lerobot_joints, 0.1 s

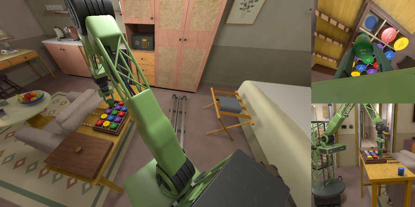R joints -6 37 111 -1 32 12, 792 80 121, 0 -1 -100, -8 -100 1, 49. Torso joints 609. Base. Camera 7 147 754, 58 -42 -70, -59 -81 0
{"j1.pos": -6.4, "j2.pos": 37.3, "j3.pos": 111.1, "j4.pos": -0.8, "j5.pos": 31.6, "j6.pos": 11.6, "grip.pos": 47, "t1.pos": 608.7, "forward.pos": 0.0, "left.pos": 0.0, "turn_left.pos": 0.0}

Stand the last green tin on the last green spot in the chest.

{"j1.pos": -6.4, "j2.pos": 37.5, "j3.pos": 111.2, "j4.pos": -0.3, "j5.pos": 31.3, "j6.pos": 11.3, "grip.pos": 38, "t1.pos": 608.8, "forward.pos": 0.0, "left.pos": 0.0, "turn_left.pos": 0.0}
